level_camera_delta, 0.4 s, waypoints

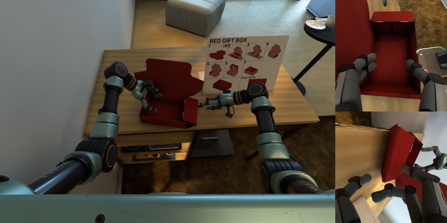R 177 621 432, -79 59 17, -62 -76 -20, 36, tips 0 -50 134, 12 30 146, -12 -22 98. L -56 608 444, 62 78 -3, -16 8 -98, 66, tips 0 42 145, 12 -40 147, -12 -41 146. Base. Head 0 57. Camera 1532, 0 84 54, 100 0 0

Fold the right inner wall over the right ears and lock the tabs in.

R499500500500500500501t500500500i500500500m500500500 L513560501500500501499t500500500i500500500m500500500 B500500501
